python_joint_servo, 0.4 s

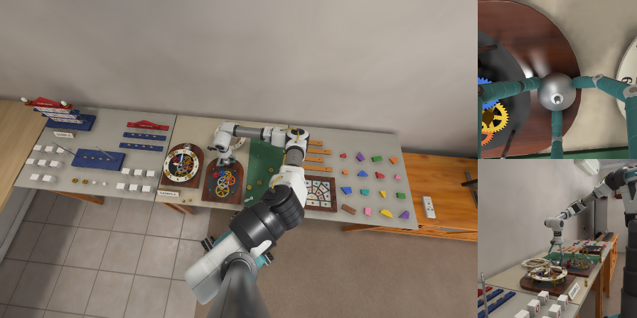R joints 38 54 -62 93 -122 77 -66, 450 -285 35, 2 -4 -100, 20 -98 4, 46, tips 0 -30 199, 25 14 200, -25 14 199. Torso joints 507. Base. Head -39 67. Camera 21 -46 1228, 30 -24 -92, -62 -78 0
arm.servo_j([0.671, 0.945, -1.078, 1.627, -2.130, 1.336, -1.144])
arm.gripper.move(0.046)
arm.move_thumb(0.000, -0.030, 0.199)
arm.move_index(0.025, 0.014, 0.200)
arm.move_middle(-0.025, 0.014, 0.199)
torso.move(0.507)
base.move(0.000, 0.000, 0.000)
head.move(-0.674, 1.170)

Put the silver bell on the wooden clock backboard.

arm.servo_j([0.710, 0.980, -1.058, 1.701, -2.092, 1.406, -1.122])
arm.gripper.move(0.050)
arm.move_thumb(0.000, -0.034, 0.199)
arm.move_index(0.027, 0.016, 0.200)
arm.move_middle(-0.027, 0.015, 0.200)
